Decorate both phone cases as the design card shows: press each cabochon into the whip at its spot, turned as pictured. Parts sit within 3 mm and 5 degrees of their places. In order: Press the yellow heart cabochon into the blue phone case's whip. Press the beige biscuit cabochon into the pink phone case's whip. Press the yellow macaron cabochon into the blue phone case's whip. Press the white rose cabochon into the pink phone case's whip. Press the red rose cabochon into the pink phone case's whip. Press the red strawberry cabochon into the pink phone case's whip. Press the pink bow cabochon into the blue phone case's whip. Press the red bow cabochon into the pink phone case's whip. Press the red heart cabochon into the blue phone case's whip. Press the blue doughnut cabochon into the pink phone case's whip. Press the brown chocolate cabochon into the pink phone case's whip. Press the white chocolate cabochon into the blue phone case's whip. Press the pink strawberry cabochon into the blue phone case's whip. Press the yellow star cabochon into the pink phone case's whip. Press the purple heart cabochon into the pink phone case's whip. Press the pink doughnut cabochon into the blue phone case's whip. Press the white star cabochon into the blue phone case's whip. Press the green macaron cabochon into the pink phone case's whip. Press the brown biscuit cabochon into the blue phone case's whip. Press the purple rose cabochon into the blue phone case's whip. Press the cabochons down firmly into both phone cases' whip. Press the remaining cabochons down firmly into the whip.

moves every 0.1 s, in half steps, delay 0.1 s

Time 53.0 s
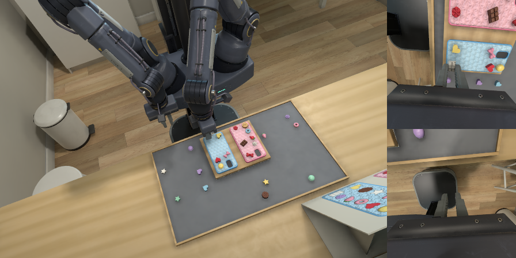C555 R444699396500600500405500468016e405574412 L482691375500600500532500405015e497581432

hold
hold
R502498502
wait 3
L500508502
L500516502
L502520502
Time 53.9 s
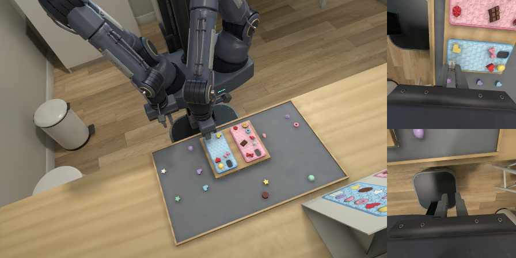C555 R444699396500600500405500468016e405574412 L482693375500600500531500405015e496582431

L502516502
L500514502
L500510502500500500506
hold
L502500502
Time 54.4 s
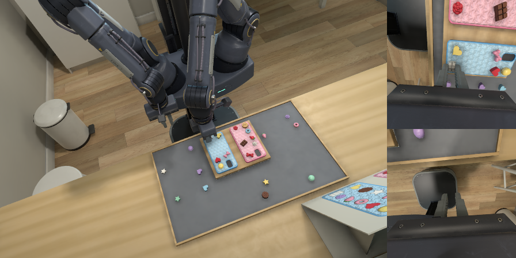C555 R444699396500600500405500468016e405574412 L482696375500600500531500405015e496583429

hold
hold
hold
L500496502
L500486502
L502476502
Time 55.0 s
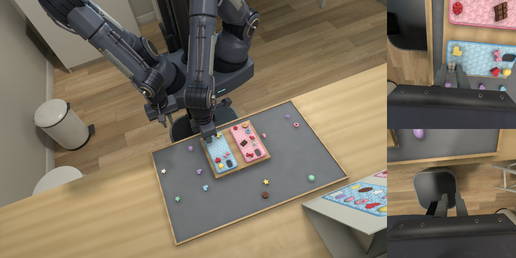C555 R444699396500600500405500468016e405574412 L482696375500600500531500405021e496583430

L508466502500502500500
R504492500 L516464500500508500507
R516462498 L542470494500522500500
R536436494 L572482488500538500500
R564448490 L604490482500552500500
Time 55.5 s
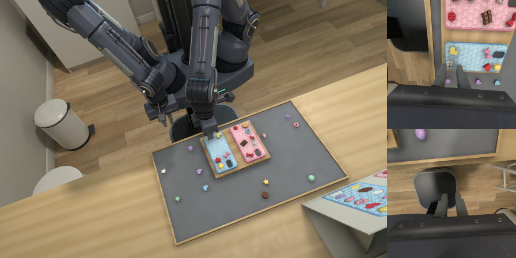C555 R446694395500600500405500468016e403572418 L488689374500600500521500402028e503579432

R590478484 L622496478500564500500
R606498480 L628500476500568500500
R612500480 L630500478500570500500
R618498482 L632498478500570500500
R616498480 L630498478500570500500
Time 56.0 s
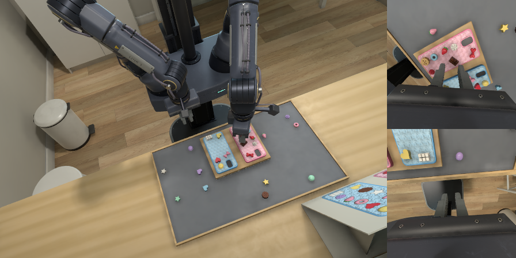C555 R470689390500600501405500468016e419576402 L519688367500600500464500407028e527580427

R616500478e580532444 L630498476500570500500
R612500478 L626498478500568500500
R612500480 L628500478498568498500
R616502480 L630504478498570498500
R616512478 L630520476500570500500
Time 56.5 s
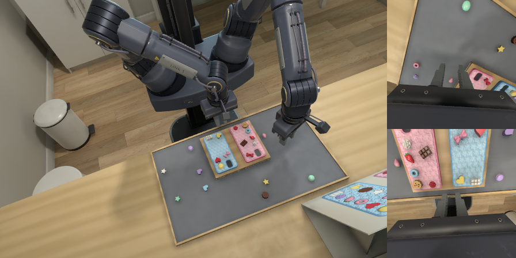C555 R501689384499600501405500468016e441585391 L554688361500600500416500446028e548586425

R614518478 L628536476500570500500
R602514480 L616542478500564500500
R590510482 L602536482498556498500
R564530488 L572526488498542498500
R542550492e546548484 L546516492500528498500
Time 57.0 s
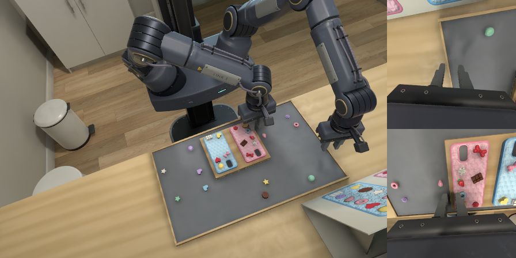C555 R529693379500600501405500468016e462597387 L584697355500600500400500500028e564601420

R518540496 L520506496
hold
L498498502498500500500
hold
hold
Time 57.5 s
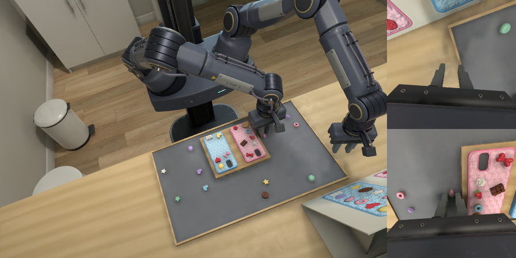C555 R532700378500600500405500468016e465601386 L589699354500600500400500508028e565603420

hold
hold
R496500500 L494498500
R494500500
L494496500
hold
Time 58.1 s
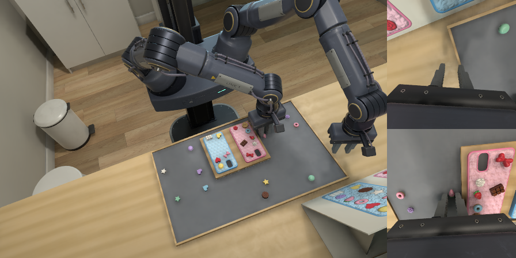C555 R532700378500600500405500468016e465601386 L588699354500600500400500508028e565603419

hold
hold
R498506502
R498514502
R496516502
R498514500
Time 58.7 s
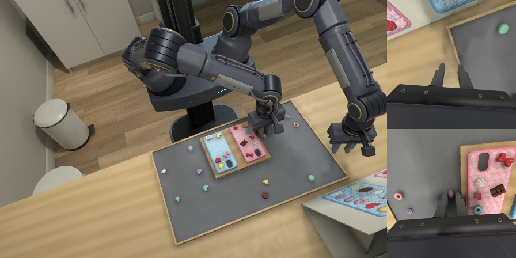C555 R532702378500600500405500468016e466602385 L588699354500600500400500508028e565603419

R498508500
R498504502500500500497
hold
R498500502
hold
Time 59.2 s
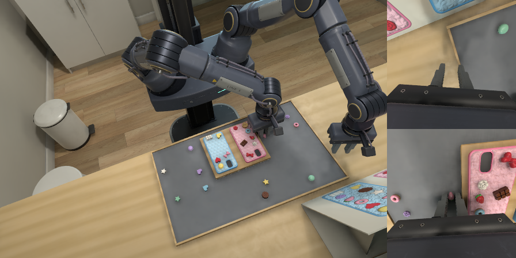C555 R532704378500600500405500468016e466603385 L588699354500600500400500508028e565603419

hold
R498498500500500500497
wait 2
R498498502
R498488502
R496476502500498498500 L496496500
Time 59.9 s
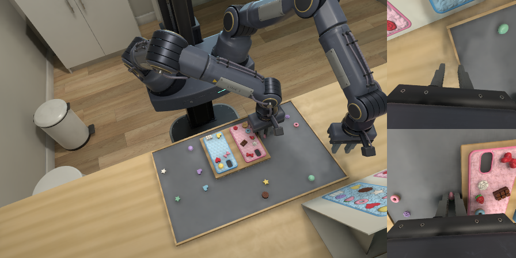C555 R532703378499600501405500468012e466603385 L588699354500600500400500508028e565603419

R494464500500494498500 L484488496
R488458498500488500500 L470480492
R474454494500470500500 L446484484
R456452488500448500500 L428492478
R438462482500426500500 L414498472
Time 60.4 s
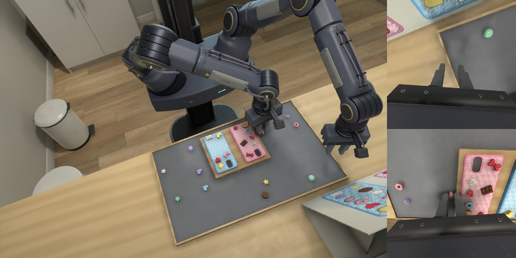C555 R527693376500600500415500448012e458597385 L578696350500600500400500508028e560601418

R428474480500410500500e424492472 L408498470
R422486478500402500500e422500470 L404498470
R420494478500400500500e422502474 L404498470
R422500478500400500500e424504478 L404498470
R424500478500402500500e428506482 L406500472
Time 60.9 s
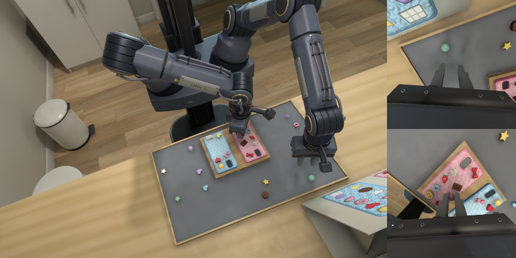C555 R507689370500600500484501401012e437596379 L554696342500600500400500508028e549600412

R424498478500402502500e426508484 L406498472
R424498480500402502500e426510488 L408500470
R430500480500410500500e432510492 L414506472
R438502482500420500500e440510496 L424514476
R454506488500440500500e456510496 L442518484
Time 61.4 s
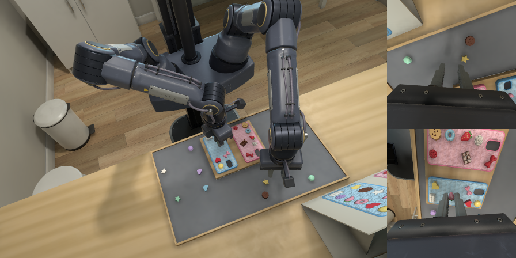C555 R489690364500600500562500422012e419598376 L531698335500600500400500508028e537604405

R470512494500462500500 L466516490
R486510498500482500500 L484508496
hold
hold
hold
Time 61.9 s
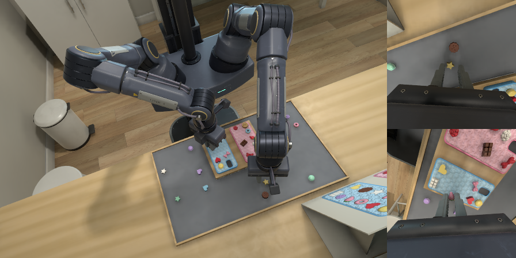C555 R485691363500600501575500434012e415599376 L526700333500600500400500508028e534606403

hold
hold
R502498504 L502498502
R504498504 L504498504
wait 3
R500508502498498500500 L500508502
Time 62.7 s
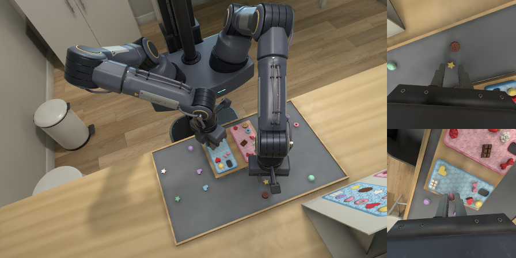C555 R485691364500600501575500434012e416599376 L527700333500600500400500508028e535606403

R500516502 L500516502
R500518502 L500518502
R500516500 L500512502
R498512502 L500508502
R498510502500500500506 L500506502500500500497
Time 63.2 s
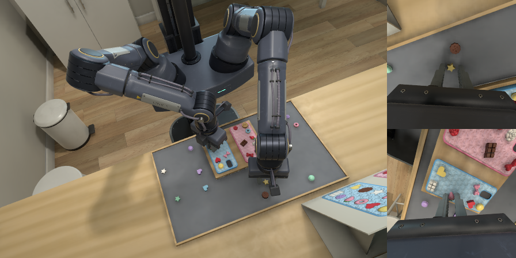C555 R485696363500600500575500434012e417600374 L527704333500600500400500508028e535608402

R500504502
hold
hold
hold
L500498502500500500497
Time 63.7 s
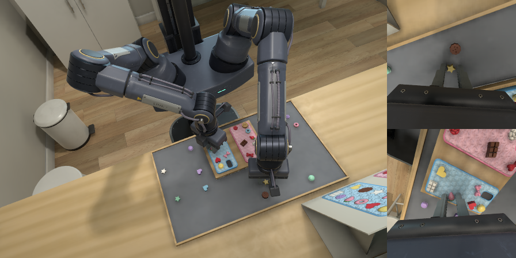C555 R485697363500600500575500434018e417601374 L527704333500600500400500508025e535608402

hold
L500498502500500500497
hold
L500498502500500500497
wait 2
R500498502 L500496502
R500488502 L500488502
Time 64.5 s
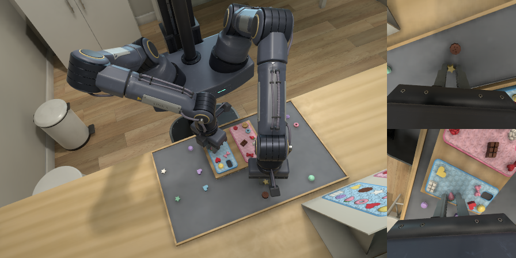C555 R485696363500600500575500434018e417601374 L527704333500600501400500508019e535608402

R500476502 L500476502
R498468500500502500500 L498464506500498500500
R496468496500506500507 L496458514500496500500
R490480488500514500500 L488454534500490500500
R482492478500522500500 L476452556500484500500
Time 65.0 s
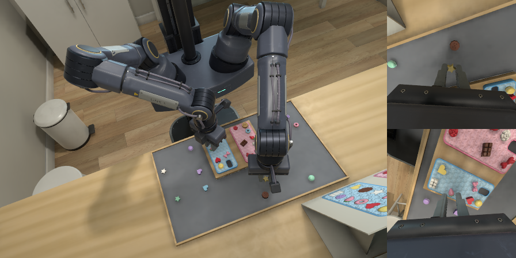C555 R485690363500600500573500432020e415598377 L526697335500600500400500506019e534602406

R474498468500532500500 L466460578500478500500
R470500462500540500500 L460474592500474500500
R470508460500542500500 L460488596500472500500
R470516458500542500500e488512492 L458496598500472500500
R472520462500538500500e490516490 L462498590502474500500
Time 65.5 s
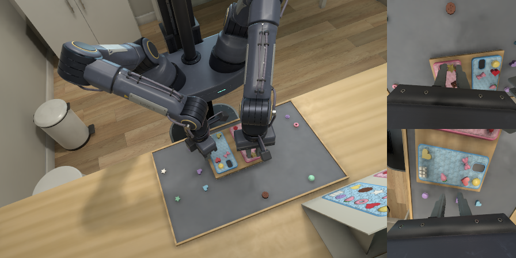C555 R477691353500600500548500412025e411598377 L517690357500600500401500484019e531585421

R476526466500532500500 L468500578502478500500
R482534476498524500500 L476506562502482500500
R488538486498516502500 L484510542500488500500
R494526494500508502500 L492508520
hold
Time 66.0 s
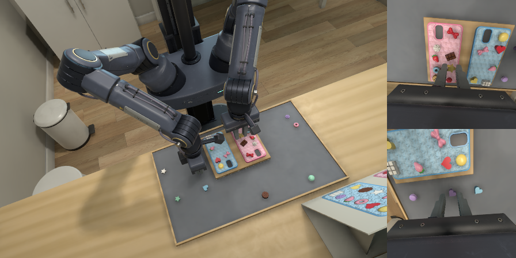C555 R472700346499600500527500404025e411602374 L510691372500600500405500468019e528580428

hold
hold
hold
R502508502500502500500 L500508502
R502516502 L500516504
R502518502 L500520504
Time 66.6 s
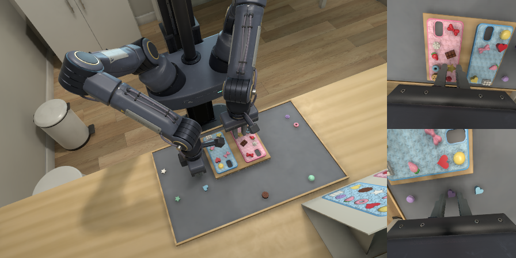C555 R472701346499600501525501403025e412603374 L510693373500600500405500468019e527580427

R500512502 L500516502
R500508502 L500512502
R500504502498502500497 L500508502500498500506
L500504502
hold
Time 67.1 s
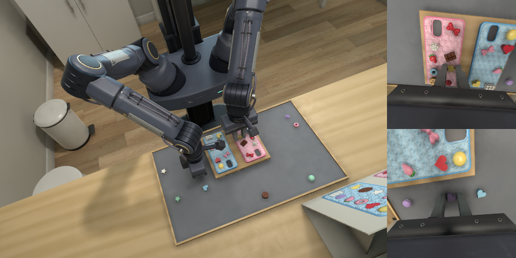C555 R473704346499600500524500403025e412604373 L510696373500600501405500468019e527582425

hold
hold
R500498500500500500497
hold
R500500502500500500497
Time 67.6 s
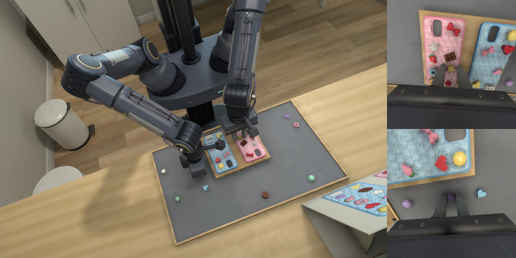C555 R473704346499600500524500403019e412604373 L510696373500600500405500468025e527582425

hold
R500500502500500500497
R500498502
hold
R500496502 L500498502
R500486502 L500488502
R502476504 L502476502
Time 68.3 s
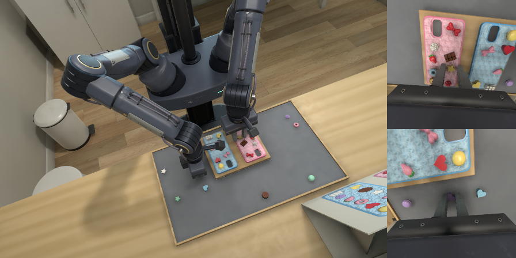C555 R472704346499600500524500403017e412603373 L510696373500600501405500468025e527581425

R504466506500504500500 L506464504
R510460512500510500500 L514462506500500500503
R530454526500530500500 L542474512500498500500
R550452546500554500500e530470518 L572488520500496500500
R570460564500576500500e550468518 L604500528500494500500
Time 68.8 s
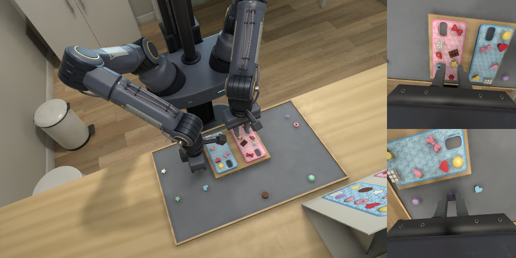C555 R477694349500600500509500400017e415597378 L516689374500600500406500467025e532578432

R582474574500590500500e566472518 L620506532500494500500
R588488580500596500500e578476518 L628522534500494500500
R586496580500596500500e582480520 L626538534500494500500
R580498574500590500500e578484522 L616540532500494500500
R572500566500580500500e572490522 L602536528500494500500
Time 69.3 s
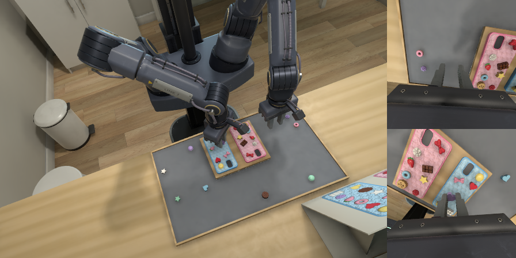C555 R498690369500600500434500425017e435590383 L547695382500600501408500462028e547579436

R552506550500560498500 L578526522
R532512534500540498500 L550518514500496498500
R512508516500520500500 L520508506
R502502504 L504502502
hold
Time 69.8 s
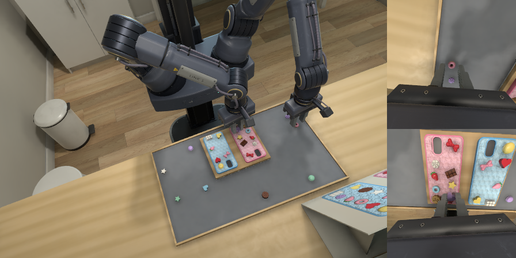C555 R509691378499600500410499457017e444590386 L562700386500600501409500459028e552582435

hold
R498498502500500498500
hold
L496498502
hold
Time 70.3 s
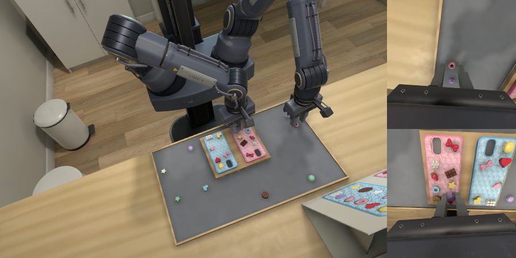C555 R508691378500600500410500457017e443589386 L562700386500600501409500459028e552582435

hold
L498498500
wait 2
R500508502500498500500 L498508502
R498516502 L498514502
R498520502 L498516500
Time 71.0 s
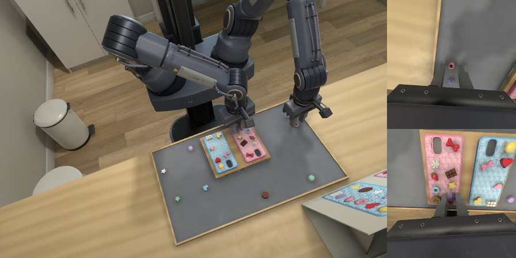C555 R509693378500600500410500456017e444590385 L562702386500600501409500459028e552582434

R498516502 L498512500
R500512502 L498510502
R498508502500500500506 L500506502498498500497
R498504502
L498498502500500500500
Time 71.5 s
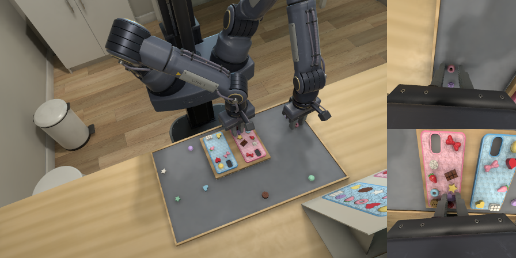C555 R508696378500600500410500456022e445591385 L562704386500600500409500458028e552583433

hold
L498498500500500500497
hold
L498498502500500500497
L498498502
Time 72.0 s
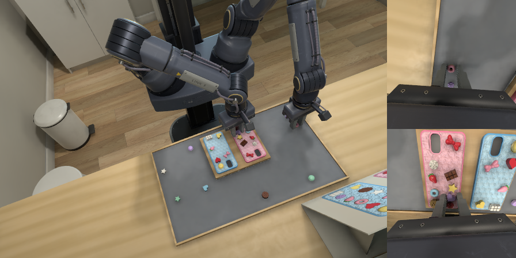C555 R508696378500600500410500456023e445591385 L562704386500600500409500458019e552583433

L498498502500500500497
hold
L500496502
R498488502 L500486502
R498474502 L498476500
R494464500500498500500 L492466498
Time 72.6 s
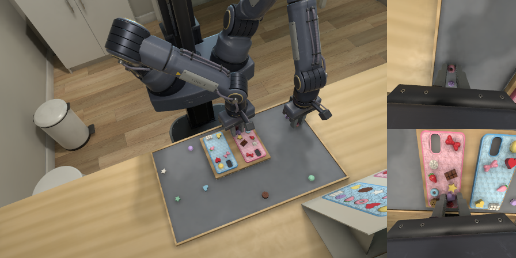C555 R508694378500600500410500456023e444590385 L562702386500600500409500458018e552582434

R486462496500494500503 L484460496
R464472486500488500500 L460456486500498500500
R438482474500478500500 L432454476500496500500
R410492462500468500500 L404458466500494500500
R396498458500462500500e410496498 L388464460500494500500
